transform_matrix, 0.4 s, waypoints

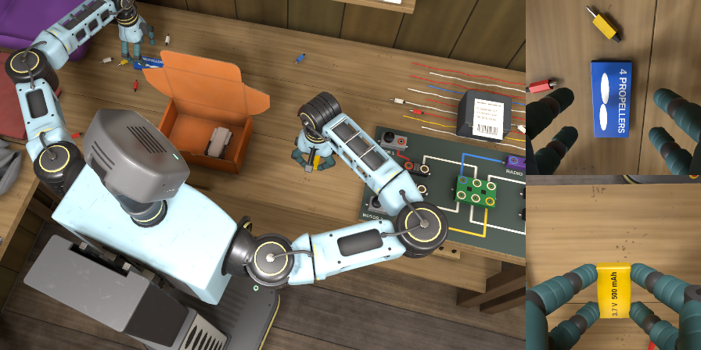R 394 -201 125, 0 -1 -100, -17 99 -1, 23, tips 18 -19 130, 19 20 131, -19 21 130, -19 -18 131. L 549 415 68, 0 0 -100, 98 18 0, 63, tips 19 40 131, 19 -39 131, -19 -39 131, -19 40 131. Base. Camera -105 -334 1181, 35 20 -91, 42 -91 -4
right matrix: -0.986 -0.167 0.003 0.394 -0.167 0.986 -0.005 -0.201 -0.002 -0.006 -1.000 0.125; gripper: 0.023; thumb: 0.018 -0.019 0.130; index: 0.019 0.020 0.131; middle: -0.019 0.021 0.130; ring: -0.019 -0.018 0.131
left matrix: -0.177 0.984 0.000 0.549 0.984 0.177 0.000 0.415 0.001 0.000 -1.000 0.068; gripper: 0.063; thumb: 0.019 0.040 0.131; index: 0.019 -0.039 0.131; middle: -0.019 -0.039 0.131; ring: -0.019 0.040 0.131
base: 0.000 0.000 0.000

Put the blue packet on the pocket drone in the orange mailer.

right matrix: -0.986 -0.167 0.003 0.394 -0.167 0.986 -0.005 -0.201 -0.002 -0.005 -1.000 0.125; gripper: 0.008; thumb: 0.018 -0.010 0.128; index: 0.019 0.004 0.125; middle: -0.019 0.006 0.125; ring: -0.019 -0.003 0.125
left matrix: -0.177 0.984 0.000 0.551 0.984 0.177 0.001 0.402 0.001 0.001 -1.000 0.036; gripper: 0.064; index: 0.019 -0.040 0.131; middle: -0.019 -0.040 0.131
